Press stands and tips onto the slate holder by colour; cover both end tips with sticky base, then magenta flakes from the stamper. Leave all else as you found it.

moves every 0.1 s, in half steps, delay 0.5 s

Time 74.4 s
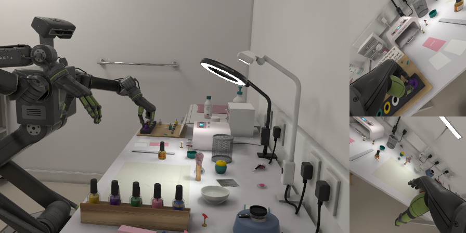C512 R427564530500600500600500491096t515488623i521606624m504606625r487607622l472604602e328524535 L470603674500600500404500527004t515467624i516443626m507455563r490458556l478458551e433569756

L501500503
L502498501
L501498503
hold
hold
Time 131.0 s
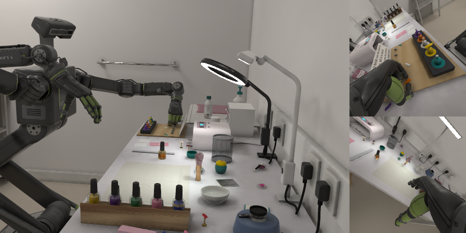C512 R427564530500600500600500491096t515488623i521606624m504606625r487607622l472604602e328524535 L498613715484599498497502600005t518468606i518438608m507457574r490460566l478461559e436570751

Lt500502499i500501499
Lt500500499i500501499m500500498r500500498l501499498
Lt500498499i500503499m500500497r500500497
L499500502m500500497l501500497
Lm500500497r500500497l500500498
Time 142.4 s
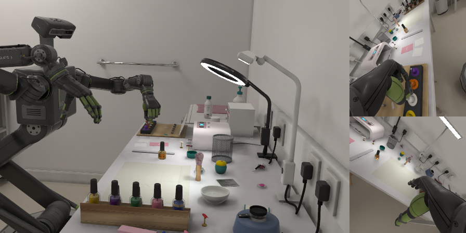C512 R427564530500600500600500491096t515488623i521606624m504606625r487607622l472604602e328524535 L471601683497600497457502590000t518463605i520449607m507457574r490460565l479461559e422569768

Lt500500499m500500497l500499498
Lm500499498r499499499
Lt501496498i501504498m500499500r499498500l500499500
Lt502487493i503512492
Lt503480487i504518486
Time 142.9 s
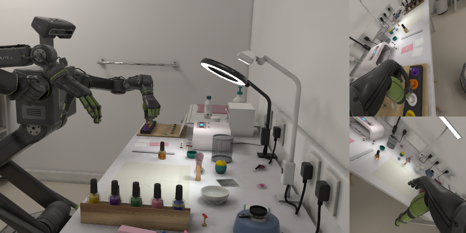C512 R427564530500600500600500491096t515488623i521606624m504606625r487607622l472604602e328524535 L471601683497600497457502590000t518460605i520450607m507457568r491460560l479460555e422569768

Lt503479486i504518486m500500498r500499499l500500499
Lr500499498l500499498
L502502501m500499497
L502506501r500499498
L500512500i505519486l500500499
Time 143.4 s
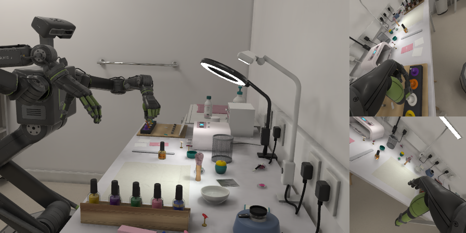C512 R427564530500600500600500491096t515488623i521606624m504606625r487607622l472604602e328524535 L471601683497600497457502590000t518460605i520450606m507456566r490459559l478459553e422569768

L499516502500500500500t504479486
L499520502t503481487i504517487m500500499r500499498l500500499
Lt502485491i503513491m500499497r500499498l500499498
Lt502490494i502509494r500499498
L502510501t501495497i501504497r499499498l500499498
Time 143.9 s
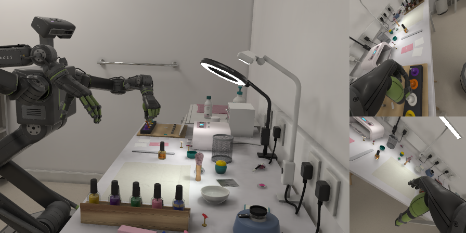C512 R427564530500600500600500491096t515488623i521606624m504606625r487607622l472604602e328524535 L471601683497600497457502590000t517460605i520450606m507455563r490458557l478458552e422569768

L502502501t501500500i500500501m500499498
Li500499501m500501502r500500501l501501501
Lt500501500m500502505r500501504l501502504
L499502502t500496498i501503498m500502507r500502505l501502505
Lt502487493i503511492
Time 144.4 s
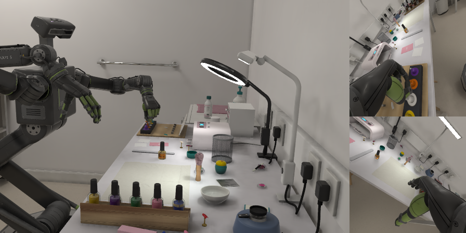C512 R427564530500600500600500491096t515488623i521606624m504606625r487607622l472604602e328524535 L471601683498600496457503590000t517460605i520450606m507454560r490457554l478457549e422569768

Lt503480487i504518486m500500502l501500501
Lt503479487i504518486m500500499r500499499l501500499
L500498500i504517487m500500498l500500499
L502490501t503486491i503511492m500500501r500500501l500500501
L502476501t501498498i500499498m500502504r500502504l501502503
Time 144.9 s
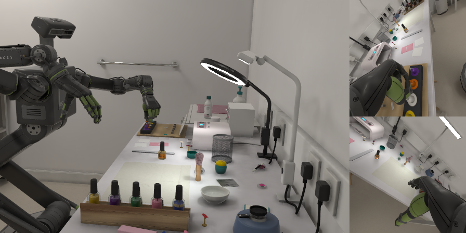C512 R427564530500600500600500491096t515488623i521606624m504606625r487607622l472604602e328524535 L471601683498600497457502590000t518461605i520449606m507455564r490458557l478459552e422569768

L503462504500498500500t501507501i499490501m499501508r500503505l501502505
L506458505498494499500t500508502i498489502r500501506l500501503e504478500
L509472509498484499500l500500502e496482507
L511486510497470501500m500500502r500500502l500500502
L512498512497464501500t500501500i500499500m500500502r500500502
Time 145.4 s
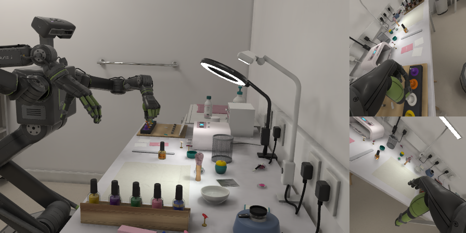C512 R427564530500600500600500491096t515488623i521606624m504606625r487607622l472604602e328524535 L471601683497600497457502590000t517460605i519450606m507456565r490458558l478459553e422569768

L514500513496462498500
L514502513496462498500r500500501l501500501
L516502512497462501500
L516504512497464501500
L516504512497464501500
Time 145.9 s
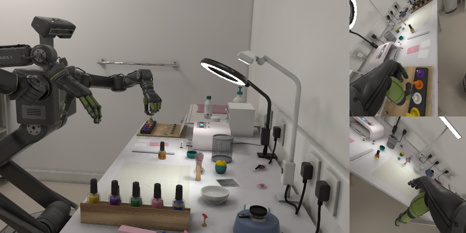C512 R427564530500600500600500491096t515488623i521606624m504606625r487607622l472604602e328523535 L473593685498600495446503584004t517467607i518439608m506457573r490460565l478461558e422565769

L515504514497462501500
L514502513497462501500
L514502513498462499500
L516502512498464499500
L516502512496464500500e508498493
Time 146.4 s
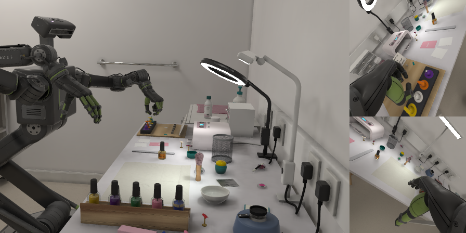C512 R427564530500600500600500491096t515488623i521606624m504606625r487607622l472604602e328523535 L477594688500600492421504561005t517467607i518438608m506457574r490460566l479461559e420565771

L515504514496462500500e508498493
L514502513498462499500e512502490
L514504511497464501500e517502484
L516502512497464501500
L515502514497462501500
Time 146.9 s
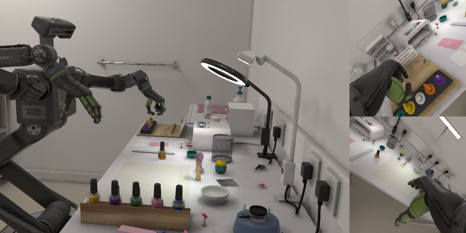C512 R427564530500600500600500491096t515488623i521606624m504606625r487607622l472604602e328523535 L481595691502600490405505530005t517467607i518438608m506457574r490460566l479461559e421566769

L515502514498462499500
L515504514498462499500
L514504513497464501500
L514504511497464501500
L516502512497462501500
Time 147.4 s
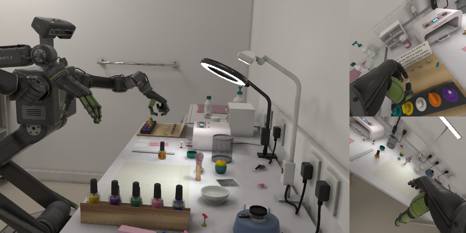C512 R427564530500600500600500491096t515488623i521606624m504606625r487607622l472604602e328524535 L485596694505599488400505496005t517467607i518438608m506457574r490460566l479461559e424566767

L514502511497462501500
L514502513498464499500
L514506513498464499500
L513510511497468501500
L511516510497474501500e511502483
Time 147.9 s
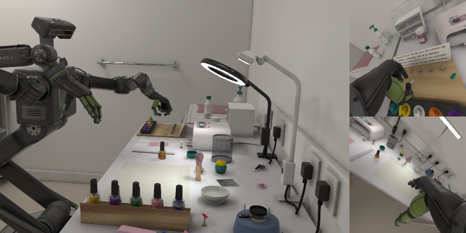C512 R427564530500600500600500491096t515488623i521606624m504606625r487607622l472604602e328524535 L490597697509599488408504462005t517467607i518438608m506457574r490460566l479461559e429568761

L505528507500484500500
L503534504
L499526502
hold
hold
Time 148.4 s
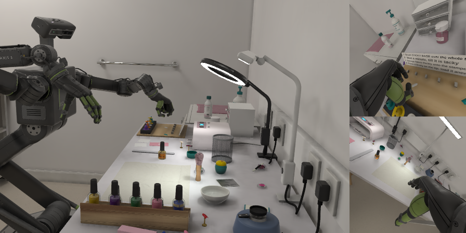C512 R427564530500600500600500491096t515488623i521606624m504606625r487607622l472604602e328524535 L493598700512599490424502436005t517467607i518438608m506457574r490460566l479461559e433570755

hold
hold
hold
hold
L501516503500502500500
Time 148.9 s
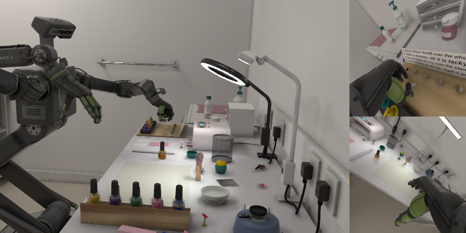C512 R427564530500600500600500491096t515488623i521606624m504606625r487607622l472604602e328524535 L494605701512599490430502428005t517467607i518438608m506457574r490460566l479461559e433572754

L501532503500504500500
L498538504
L498532504498504499500
L499522502
L499514502
L501506503
hold
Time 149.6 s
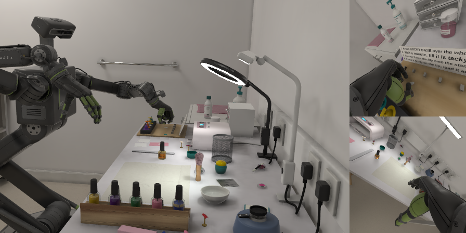C512 R427564530500600500600500491096t515488623i521606624m504606625r487607622l472604602e328524535 L494608701512599490429502430005t517467607i518438608m506457574r490460566l479461559e433573754

L501502503
hold
hold
hold
L499500502t500495500i500505500
hold
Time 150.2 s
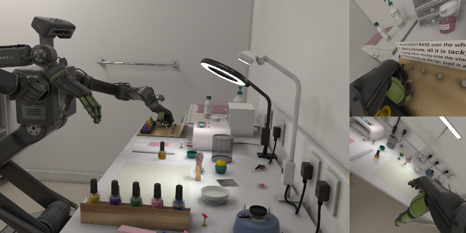C512 R427564530500600500600500491096t515488623i521606624m504606625r487607622l472604602e328524535 L494613701513599489428502431005t517468606i518438608m506457574r490460566l479461559e431575755

Li501505500
Li501505500
Li501505500
Lt500502500i500501499
Lt500500499i500503498m500500497r500500498l500499499
Lt500498499r500500497l500500498
Lt500498499m500500497l500500497
Lm500500497r500500497l500500498
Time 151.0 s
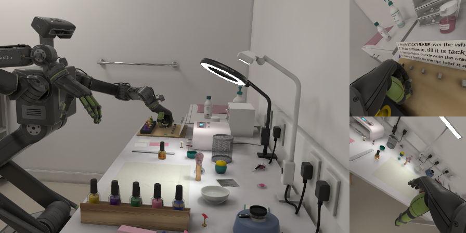C512 R427564530500600500600500491096t515488623i521606624m504606625r487607622l472604602e328524535 L494613701512599489428502431000t518464607i519444609m506457574r490460566l479461559e431575755

Ll500499498
Lm500500497r500499498
hold
hold
L502498501
L502496501
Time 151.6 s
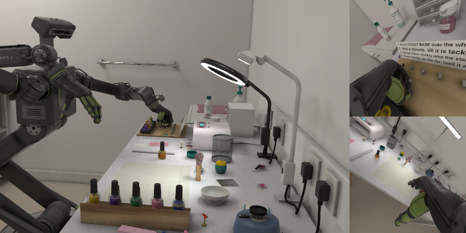C512 R427564530500600500600500491096t515488623i521606624m504606625r487607622l472604602e328524535 L494613701512599489428502431000t517464606i519445608m506457571r490460563l479461556e431575755

hold
L499494502
L499494502
L499494502
hold
hold
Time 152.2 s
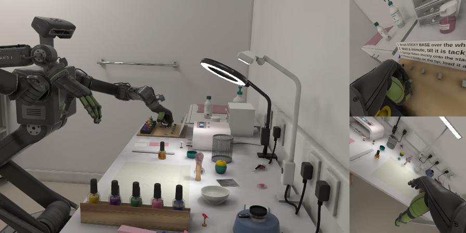C512 R427564530500600500600500491096t515488623i521606624m504606625r487607622l472604602e328524535 L494613701512599489428502431000t517464606i519446608m506457568r490459561l478460555e431575755

hold
hold
hold
hold
hold
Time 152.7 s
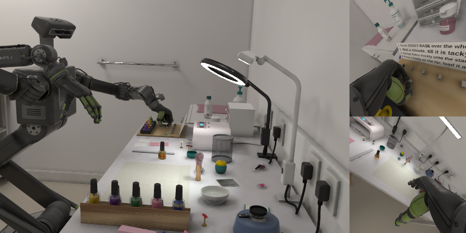C512 R427564530500600500600500491096t515488623i521606624m504606625r487607622l472604602e328524535 L494612701512599489428502431000t517464606i519446608m506457568r490459561l478460555e431575755

L501496503
L501492503m500500501
L499486502t500499499
L500482500
L499478502i500501500m500500501r500500501l501500501
L499476502
L499474502i500501500e505482498
L500474500m500500501
L497474501t500496501i500503500m500500505r500501504l500501504
L496476500
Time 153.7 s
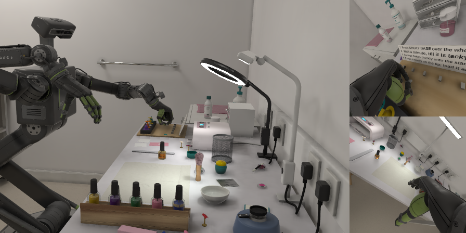C512 R427564530500600500600500491096t515488623i521606624m504606625r487607622l472604602e328524535 L494609701512599489428502431000t517464606i519446607m506457569r490459561l478460555e432574755

L487476498t500496501l500501503
L479482497500502500500t500496500
L476490495t500499499i500502499m500499500r500500499l500500499
L482496496500502500500m500499498r500499498l500500498
hold
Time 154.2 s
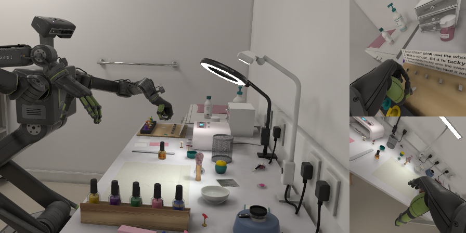C512 R427564530500600500600500491096t515488623i521606624m504606625r487607622l472604602e328523535 L494603701512599489428502431000t517462606i519448608m506457572r490460564l479461558e433571755

Lt501499499m500500498r500499498l500499498
hold
L499510502500494500500t501500500i500501499
L500526500500482500500t500503500i499496500m500500501r500501501l501500501
L502536501500476500500t500506501i499491500m500500502r500500502l500500502e510512480
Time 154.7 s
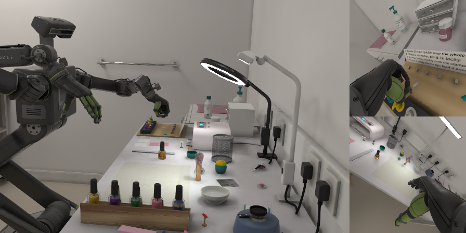C512 R427564530500600500600500491096t515488623i521606624m504606625r487607622l472604602e328523535 L489600700513599490427502432000t517460606i519448608m507456573r490460565l479461559e433570755

L502536501500474500500t500506500i499491500e511502481
L502526501500482500500m500500502r500500502l500500501e509498486
L501512503500492500500e505496494
L499512502l501501501
L499524502
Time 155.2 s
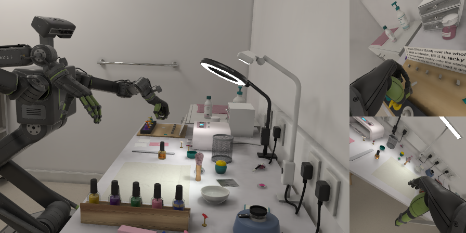C512 R427564530500600500600500491096t515488623i521606624m504606625r487607622l472604602e328523535 L489603700513599491433502426000t518462606i519447608m507456572r490460564l479460558e433571754

L499528502
L501522503
L499512502
L499504502
hold
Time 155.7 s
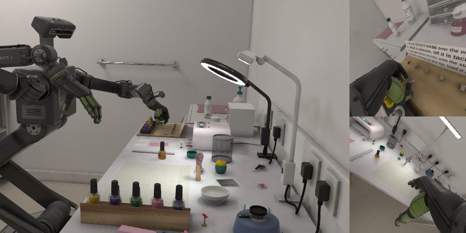C512 R427564530500600500600500491096t515488623i521606624m504606625r487607622l472604602e328523535 L490609700514599492441502419004t518467606i518439608m507456574r490460566l479461560e435572752

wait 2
Lt500496500i501505500
hold
Lt500496500i501505500
L501502503i500505500
Li500505500
Lt500502500i500501499
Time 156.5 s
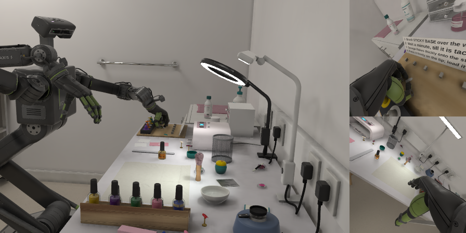C512 R427564530500600500600500491096t515488623i521606624m504606625r487607622l472604602e328523535 L490614700514599492441502419004t518467606i518439608m507456574r490460566l479461560e434574752

Lt500500499i500502498m500500498r500500498l500500498
Li500501498m500500497r500500497l500500497
Lt500498499i500503499m500500497
Lt500498500m500500497r500500497l500500498
hold
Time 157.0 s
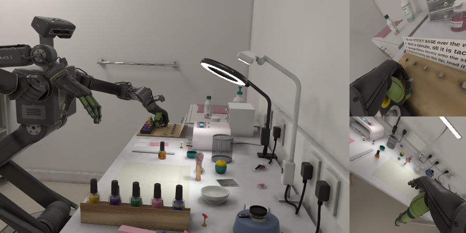C512 R427564530500600500600500491096t515488623i521606624m504606625r487607622l472604602e328523535 L490613700514599492441502419000t518464606i519445609m507456574r490460566l479461560e434574752

Lm500500497r500499498l500499498
hold
Lt500497499r499499498
Li501504498m500500499l500499499
Lm500500498r500499498l500499499
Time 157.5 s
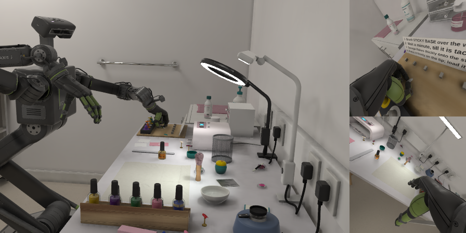C512 R427564530500600500600500491096t515488623i521606624m504606625r487607622l472604602e328523535 L490614700514599492441502419000t518464605i519445608m507456571r490460564l479461557e434574752

Ll500499499
hold
hold
hold
hold
L500500500
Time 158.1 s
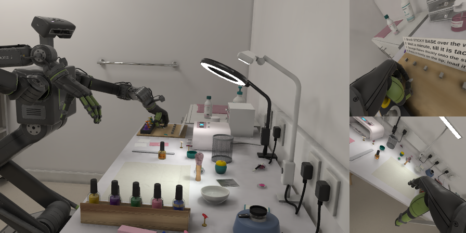C512 R427564530500600500600500491096t515488623i521606624m504606625r487607622l472604602e328523535 L490614700514599492441502419000t518464606i519445608m507456568r490459560l478459554e434574752

L500498500t500498499
L500496500i500503498
L499494502l501501500
L501494503m500500501
L501496503
Lr500501501
L499498502l500500501
hold
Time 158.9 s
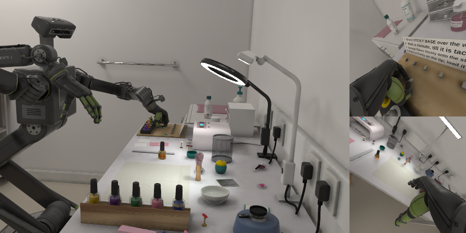C512 R427564530500600500600500491096t515488623i521606624m504606625r487607622l472604602e328523535 L490613700514599492441502419000t518464606i519446608m507456566r490458559l478459554e434574751

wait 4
L500500496500508500500i501503499m499500501
L498500490500518500500t500499500
L497500488500522500500m500500502r499500501l500500501
L496500489500522500500i500502499
L496500489500522500500
L497498488499522502500m500500501r500500501
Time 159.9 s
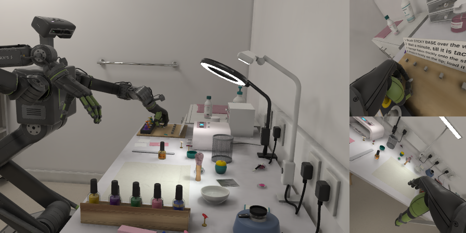C512 R427564530500600500600500491096t515488623i521606624m504606625r487607622l472604602e328523535 L490613700514599492441502419000t518464606i519446608m507456567r490459560l479460555e434574752

L499498493499514502500
Ll501501501
hold
Lm500500501
hold
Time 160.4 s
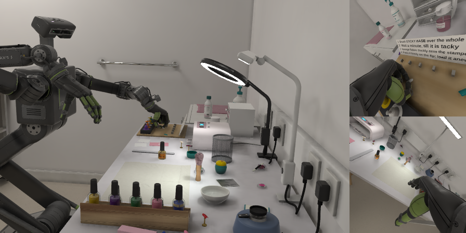C512 R427564530500600500600500491096t515488623i521606624m504606625r487607622l472604602e328523535 L489613696512599490427502432000t518465606i519446608m507456569r490459561l478460556e433573754

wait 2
L499496502
L499492502
L501488503
L501484503
L499480502
L500476500
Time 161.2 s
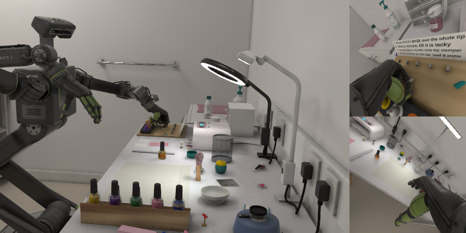C512 R427564530500600500600500491096t515488623i521606624m504606625r487607622l472604602e328523535 L489613695511599489423502436000t518465606i519446608m507457570r490459562l479461557e432573754

L500474500
L499474502e504482500
L499474502
L496474503
L490476502
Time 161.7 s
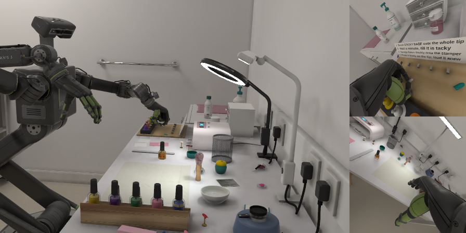C512 R427564530500600500600500491096t515488623i521606624m504606625r487607622l472604602e328523535 L489609695511599489423501436000t518465606i519446608m507457570r490459562l479461557e433572754

L484480501
L479486503
L472492502
L470498501e496490509
L470500501e495478515
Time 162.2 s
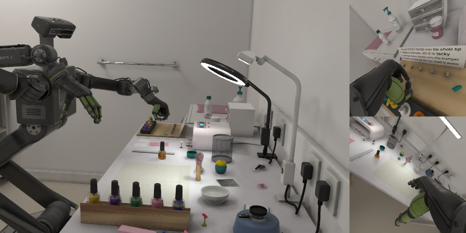C512 R427564530500600500600500491096t515488623i521606624m504606625r487607622l472604602e328523535 L488602695511599489423502436000t518465606i519446608m507457570r490459562l479461557e434568754

L470498501e496474513
L470500503500502500500e495474511
L470500501e495472515
L470500503e496476509
L470498503e496480509
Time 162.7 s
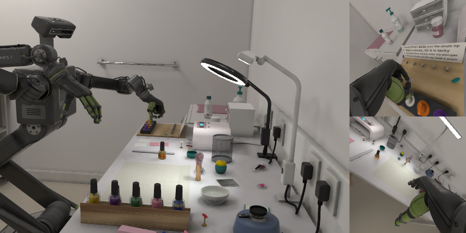C512 R427564530500600500600500491096t515488623i521606624m504606625r487607622l472604602e328523535 L482600695511599489423502436000t518465606i519446608m507457570r490459562l479461557e433567756

L472498502e496484509
L481504502e497488505
L490506502e499490502
Le500494500
hold
